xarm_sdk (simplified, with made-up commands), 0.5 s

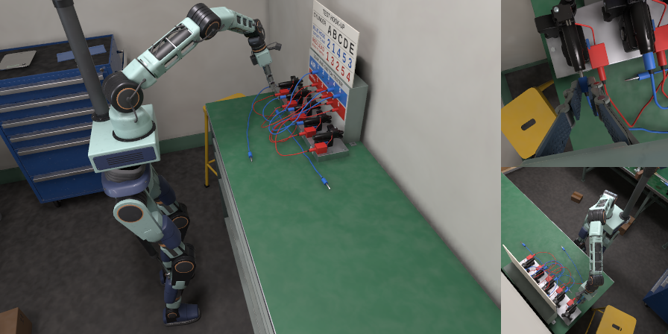R 637 366 948, 29 0 -96, 0 -100 0, 14. Base. Camera 203 -1167 1772, 15 75 -64, 97 -24 -6
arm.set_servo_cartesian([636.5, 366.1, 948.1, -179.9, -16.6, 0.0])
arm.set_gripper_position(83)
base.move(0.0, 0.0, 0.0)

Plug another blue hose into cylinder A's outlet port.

arm.set_servo_cartesian([658.2, 364.2, 948.9, -179.9, -17.5, -0.2])
arm.set_gripper_position(0)
base.move(0.1, 0.0, 0.0)
